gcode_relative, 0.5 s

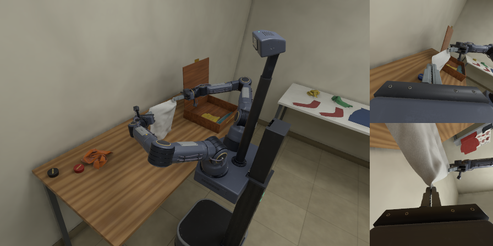R 525 -73 302, 39 91 -13, -87 42 28, 3. L 524 177 295, 41 -90 -13, -86 -43 28, 2. Base. Camera -258 1032 1006, 44 -71 -55, -81 -58 11

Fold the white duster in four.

T1 G91 G1 X0.0 Y0.0 Z0.0 A0.0 B0.0 C0.0 S0.0
T2 G91 G1 X0.0 Y0.0 Z0.0 A0.0 B0.0 C0.0 S0.0
